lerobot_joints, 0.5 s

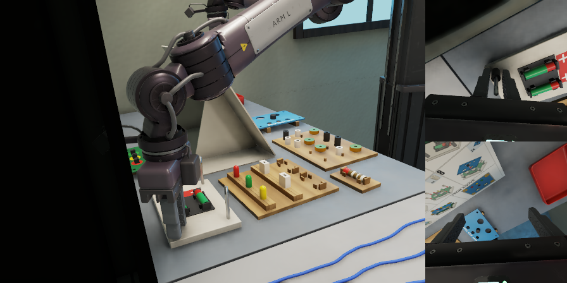R joints 0 -7 -9 106 -22 -108 31, 429 -111 212, 0 0 -100, 0 -100 0, 110. L joints 22 19 34 43 -6 -71 -36, 460 536 32, 0 0 -100, -7 -100 0, 21. Torso joints 930. Base. Camera 334 938 322, 13 -93 -36, -99 -10 -9
{"right_j1.pos": -0.2, "right_j2.pos": -6.9, "right_j3.pos": -9.3, "right_j4.pos": 106.2, "right_j5.pos": -22.2, "right_j6.pos": -108.5, "right_j7.pos": 30.5, "right_grip.pos": 100, "left_j1.pos": 22.3, "left_j2.pos": 18.5, "left_j3.pos": 33.9, "left_j4.pos": 42.7, "left_j5.pos": -5.7, "left_j6.pos": -71.1, "left_j7.pos": -36.5, "left_grip.pos": 19, "t1.pos": 930.0, "forward.pos": 0.0, "left.pos": 0.0, "turn_left.pos": 0.0}

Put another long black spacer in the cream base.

{"right_j1.pos": -0.3, "right_j2.pos": -6.9, "right_j3.pos": -9.2, "right_j4.pos": 106.4, "right_j5.pos": -22.2, "right_j6.pos": -108.5, "right_j7.pos": 30.4, "right_grip.pos": 100, "left_j1.pos": 20.1, "left_j2.pos": 17.0, "left_j3.pos": 35.0, "left_j4.pos": 50.6, "left_j5.pos": -6.4, "left_j6.pos": -76.3, "left_j7.pos": -36.0, "left_grip.pos": 19, "t1.pos": 930.2, "forward.pos": 0.0, "left.pos": -0.1, "turn_left.pos": 0.0}
